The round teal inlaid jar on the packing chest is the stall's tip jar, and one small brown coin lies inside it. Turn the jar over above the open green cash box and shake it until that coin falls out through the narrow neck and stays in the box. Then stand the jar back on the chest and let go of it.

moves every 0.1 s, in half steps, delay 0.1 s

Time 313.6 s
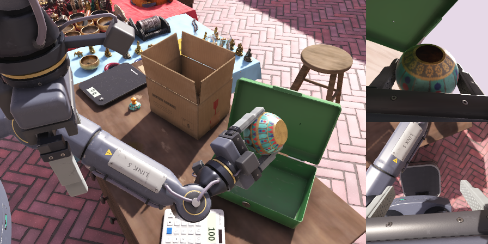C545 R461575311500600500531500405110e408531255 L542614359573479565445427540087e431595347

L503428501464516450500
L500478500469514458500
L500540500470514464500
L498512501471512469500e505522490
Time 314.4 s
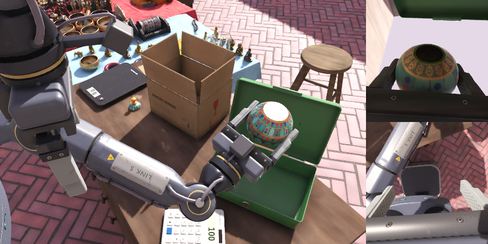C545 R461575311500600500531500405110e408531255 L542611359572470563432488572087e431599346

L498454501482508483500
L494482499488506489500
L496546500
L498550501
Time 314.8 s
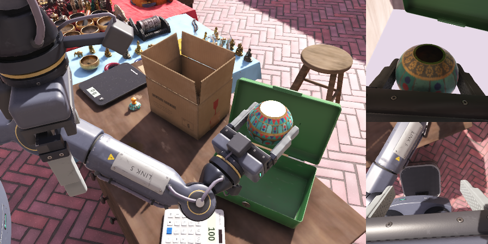C545 R461575311500600500531500405110e408531255 L542612359572469562434500576087e432599346

L498512501
hold
hold
L489498505507496507500
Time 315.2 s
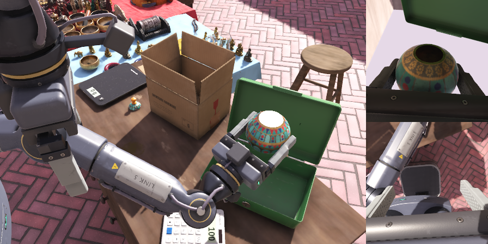C545 R461575311500600500531500405110e408531255 L542614359572469562434500575087e432601345

L480500510517492515500
L467500519529486527500
L454504524540480541500
L442506532550476556500
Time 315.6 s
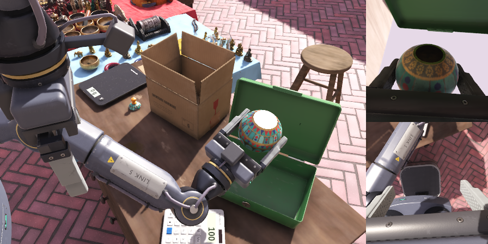C545 R461575311500600500531500405110e408531255 L536615362572471563430470565087e430591348

L435510536552472564500e482432521
L433512540553472568500e480436520
L432514543550474572500
L431514544545478576500
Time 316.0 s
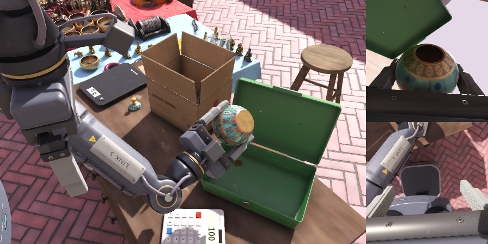C545 R461575311500600500531500405110e408530255 L522618371572482568452418530087e425575352

L431516544542480575500
L429520545542482578500
L428524548540486581500
L428524548537490581500
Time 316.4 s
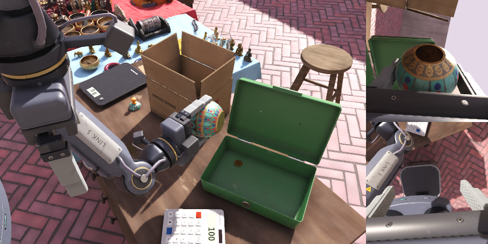C545 R461575311500600500531500405110e408531255 L507623380568502574506400497087e418563354

L425526550538492583500
L425530550535496582500
L426532551534500580500
L427536553533502579500e482482523
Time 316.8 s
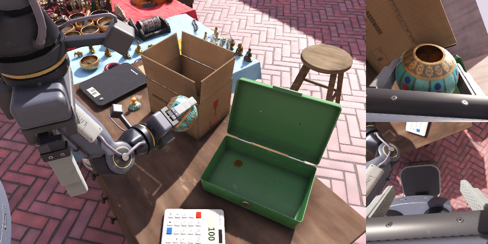C545 R461575311500600500531500405110e408531255 L489631393557522579567432470087e412554358

L426542556535504577500
L429550556534508576500
L433558554532510570500
L445574551527508554500
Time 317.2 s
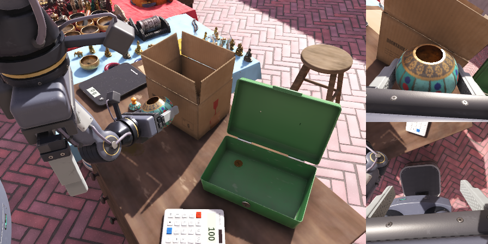C545 R461575311500600500531500405110e408531255 L474643405547531583588486455087e411554361

L459580544521506537500
L479564527509504518500
L490546514
L498532504500500500500
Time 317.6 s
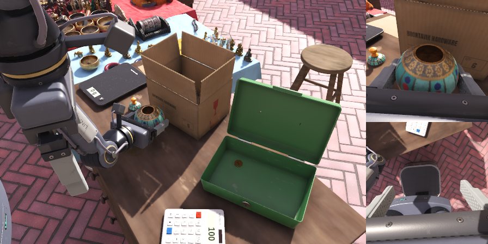C545 R461575311500600500531500405110e408531255 L470656411545531584588500452087e419563361

L498526501
L499516498
L499510498500500500523
hold
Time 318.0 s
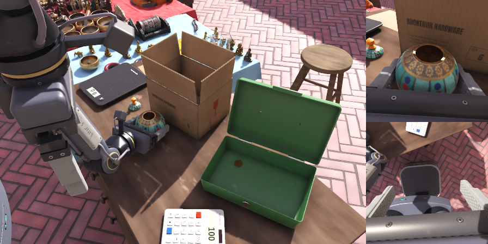C545 R461575311500600500531500405110e408531255 L470661411545531584588500452087e421568361

L499500498
hold
hold
hold
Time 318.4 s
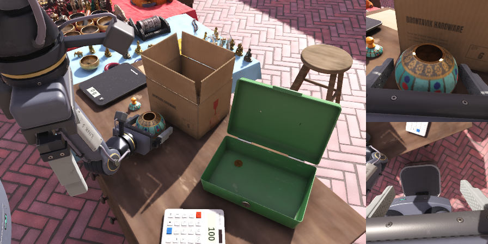C545 R461575311500600500531500405110e408531255 L470661411545531584588500453110e421568361

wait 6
L495494492
L488488481
L481474467
L473458453
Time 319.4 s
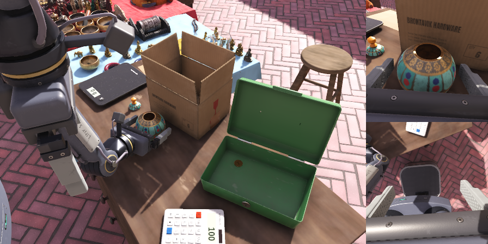C545 R461575311500600500531500405110e408531255 L467657405545531584588500452110e420565359

L468444442
L467438440
L470438448
L475444457
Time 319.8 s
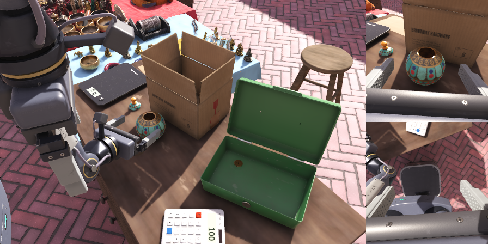C545 R461575311500600500531500405110e408531255 L462645394545531584588500452110e411553354

L482458471
L489476483
L496488493
hold
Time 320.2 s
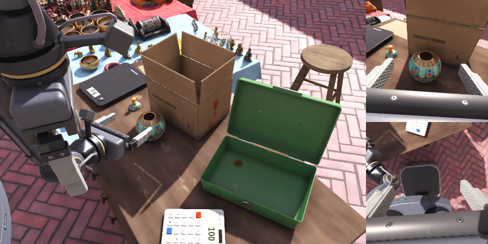C545 R461575311500600500531500405110e408531255 L459639390545531584588500452110e406548352

L498498501
hold
hold
hold
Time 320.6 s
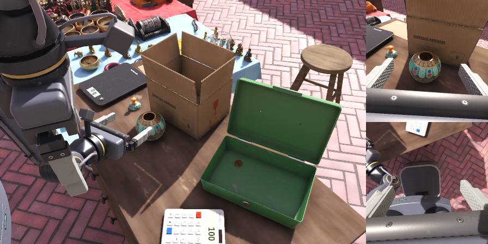C545 R461575311500600500531500405110e408531255 L459639390545531584588500453110e406548352

hold
hold
hold
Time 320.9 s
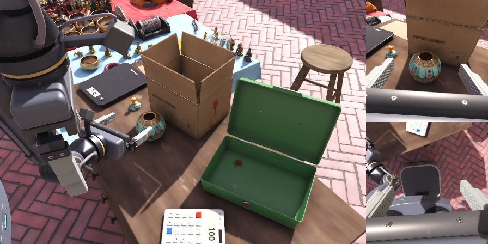C545 R461575311500600500531500405110e408531255 L459639390545531584588500453110e406548352

hold
hold
hold
hold
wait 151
done
